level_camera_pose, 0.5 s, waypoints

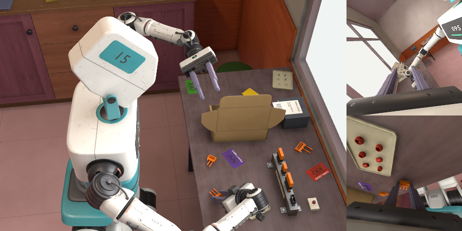R 158 1556 928, -42 76 51, -77 0 -64, 32. L 111 1171 1118, 23 8 -97, -85 50 -16, 50. Base. Camera 2339, -1 76 65, 100 1 0
R540889482458576551423500436032 L528793530523508403415550484050 B500500500

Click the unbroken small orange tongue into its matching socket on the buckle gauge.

R548867481480585548433524430021
